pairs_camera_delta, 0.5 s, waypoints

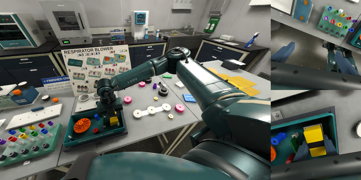R -120 148 495, 0 75 66, 96 -18 21, 39. L -531 131 170, 0 75 66, 90 -29 33, 110. Base. Head -26 41. Camera 476, 0 -75 -66

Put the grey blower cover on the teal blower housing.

R: position x=+1 y=-4 z=-4 rotation rx=+0.0 ry=+0.1 rz=-0.1 grip=+15 | L: position x=+0 y=+0 z=+0 | head pan=+0.1 tilt=+0.0
